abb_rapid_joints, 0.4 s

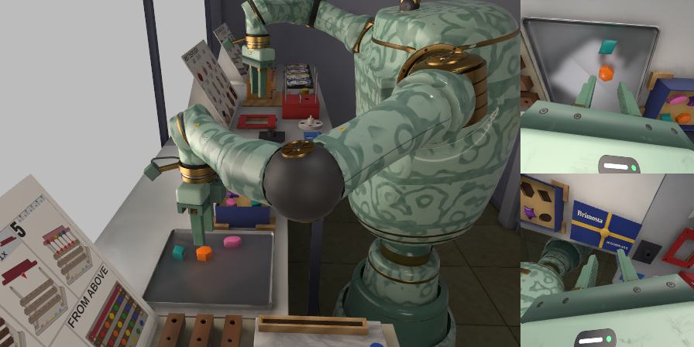R joints 122 66 -103 126 140 -112 66, 380 -281 1072, 0 0 -100, 50 -87 0, 36. L joints 84 46 -86 106 112 -104 82, 469 210 922, 0 -1 -100, -19 -98 1, 39. Torso joints 325. Base. Camera 332 873 1367, 4 -90 -43, -100 -3 -1
T_ROB_R: MoveAbsJ [122.3,66.1,-102.8,126.4,140.3,-112.1,66.4], vmax, fine, tool0;
T_ROB_R: g_MoveTo 35.8;
T_ROB_L: MoveAbsJ [84.1,45.9,-86.2,105.7,112.4,-104.5,81.6], vmax, fine, tool0;
T_ROB_L: g_MoveTo 39.1;
Set_torso [324.9];
Set_base [0.0,0.0,0.0];

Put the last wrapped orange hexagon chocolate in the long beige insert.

T_ROB_R: MoveAbsJ [122.3,66.0,-102.9,126.4,140.3,-112.1,66.4], vmax, fine, tool0;
T_ROB_L: MoveAbsJ [82.2,45.6,-86.4,104.7,109.7,-103.3,79.1], vmax, fine, tool0;
Set_base [-0.1,0.0,0.0];
